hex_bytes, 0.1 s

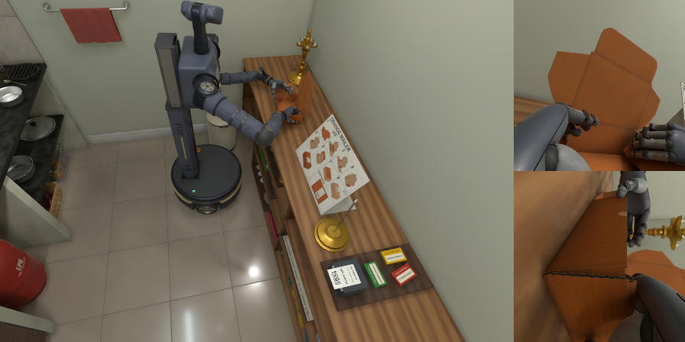R 317 1149 1264, 76 64 13, -5 -14 99, 32, tips 15 29 124, 22 79 125, 3 73 125, -13 67 122, -28 62 109. L 237 1112 1448, 17 31 -93, -94 33 -7, 91, tips 17 0 124, 21 -105 124, 4 -107 124, -14 -107 122, -28 -106 101. Base. Camera 1186, 6 80 60, 100 -7 0

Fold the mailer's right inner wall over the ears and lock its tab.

8117FF80E7FD7F27F8B2A8008008007EE8078008008008008008008007FF7E6800800800800800800800158800800800800800800800800800800800800800800800800800800
